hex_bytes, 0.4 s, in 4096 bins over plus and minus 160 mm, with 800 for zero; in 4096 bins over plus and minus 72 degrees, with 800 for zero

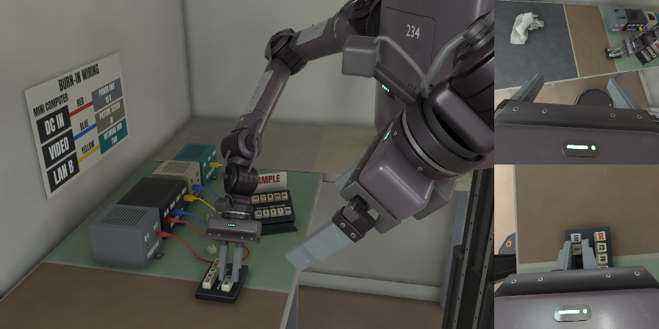R -60 644 890, -14 84 -53, -97 0 25, 17. L 69 238 419, -53 73 43, 48 -16 86, 110. Base. Camera 687, -1 40 92, 100 3 0

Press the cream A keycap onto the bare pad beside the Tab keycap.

8027FF7F0800800800FFF7FB8147F4800800800000800800800
